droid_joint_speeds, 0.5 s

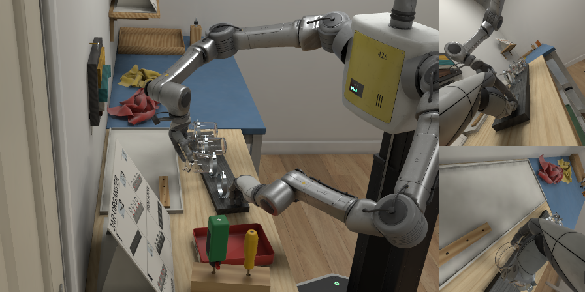R joints 59 57 -70 79 -100 93 -58, 567 -301 88, -23 43 -87, -11 -90 -42, 39, tips 12 13 134, 18 87 135, 7 48 68, -11 47 60. L joints 39 35 -74 108 70 -19 -26, 472 -85 32, 3 -48 -88, -5 88 -48, 0, tips 20 -55 131, 24 -63 137, 6 -48 131, -11 -55 131. Torso joints 817. Camera 1207 1177 968, -41 -79 -46, -90 43 6

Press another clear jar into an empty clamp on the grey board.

[-0.04, -0.16, -0.05, -0.31, 0.18, 0.20, -0.23, 0.78, 0.000, 0.000, 0.000, 0.000, 0.000, 0.000, 0.000, 0.000, 0.000, 0.000, 0.000, 0.000, 0.00, 0.00, 0.00, 0.00, -0.01, 0.00, 0.00, 1.00, 0.000, 0.000, 0.000, 0.000, 0.000, 0.000, 0.000, 0.000, 0.000, 0.000, 0.000, 0.000, 0.000]
